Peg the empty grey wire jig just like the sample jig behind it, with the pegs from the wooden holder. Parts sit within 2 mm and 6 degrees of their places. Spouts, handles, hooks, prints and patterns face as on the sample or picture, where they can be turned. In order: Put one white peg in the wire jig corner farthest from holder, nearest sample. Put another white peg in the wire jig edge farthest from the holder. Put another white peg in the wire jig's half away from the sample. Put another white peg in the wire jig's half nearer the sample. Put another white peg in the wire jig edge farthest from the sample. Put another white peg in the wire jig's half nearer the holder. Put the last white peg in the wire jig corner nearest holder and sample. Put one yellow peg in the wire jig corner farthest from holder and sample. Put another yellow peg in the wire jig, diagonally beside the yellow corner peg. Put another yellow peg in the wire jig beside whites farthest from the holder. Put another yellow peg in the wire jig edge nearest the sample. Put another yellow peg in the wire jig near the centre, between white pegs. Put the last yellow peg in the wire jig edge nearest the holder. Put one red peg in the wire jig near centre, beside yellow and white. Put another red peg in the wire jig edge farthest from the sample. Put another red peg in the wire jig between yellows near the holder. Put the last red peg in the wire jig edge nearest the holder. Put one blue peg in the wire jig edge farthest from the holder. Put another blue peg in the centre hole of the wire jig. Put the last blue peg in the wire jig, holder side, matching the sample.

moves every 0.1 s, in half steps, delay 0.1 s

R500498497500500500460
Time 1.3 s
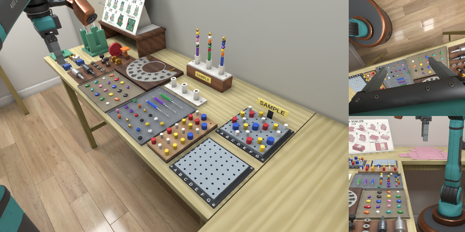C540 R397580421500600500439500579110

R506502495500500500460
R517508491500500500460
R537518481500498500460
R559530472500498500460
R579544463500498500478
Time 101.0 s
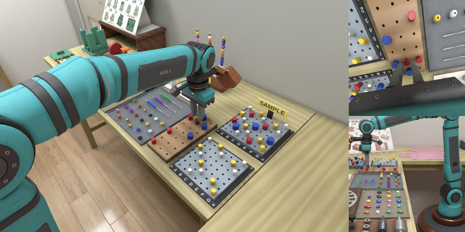C540 R512637405500600500433500574023

R500522497
R500516497
hold
hold
R499498499
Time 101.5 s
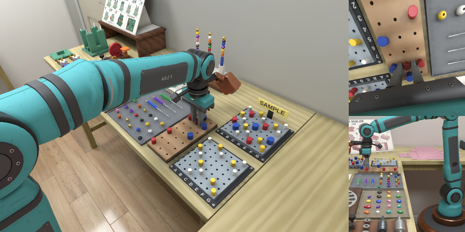C540 R513642405500600500433500574023

hold
hold
R499496499500500500478
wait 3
R499496499
R499488499
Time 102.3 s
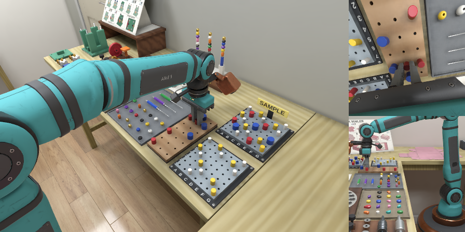C540 R512642405500600500433500574015

R499478499
R499466499
R501458493
R506454478
R514456456
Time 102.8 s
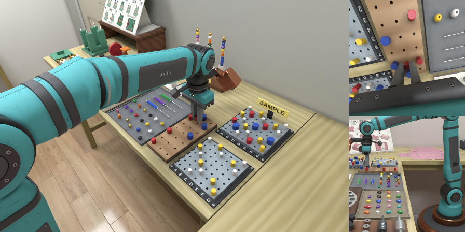C540 R513637405500600500433500574015

R524466427
R531478401
R539488381
R542492368
R543496364
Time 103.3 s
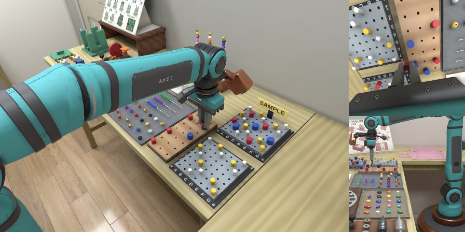C540 R517631390500600500433499574015

R543498366
R541498375
R535504394
R526512418
R516522447
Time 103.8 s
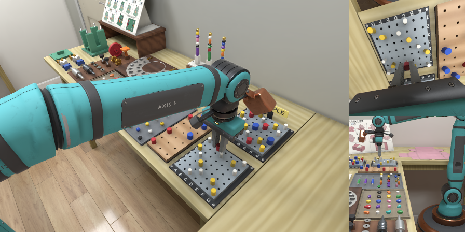C540 R527631361500600501433499574015

R509530473
R502528489
R498526496
R499516499
hold
